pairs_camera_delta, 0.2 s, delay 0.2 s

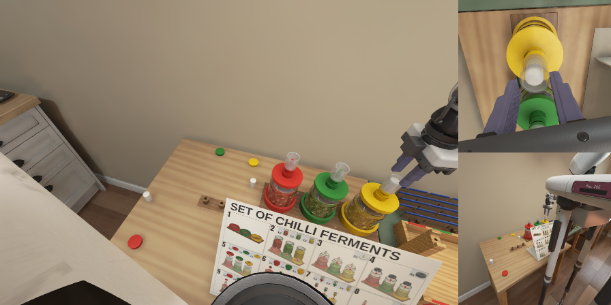R 436 56 501, 0 69 73, -13 72 -68, 34. Base. Camera 670, 0 -69 -73

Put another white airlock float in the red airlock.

position x=-73 y=-7 z=-12 rotation rx=+0.5 ry=+0.0 rz=+0.0 grip=+6 | base forward=+0 left=+0 turn_left=+0.0
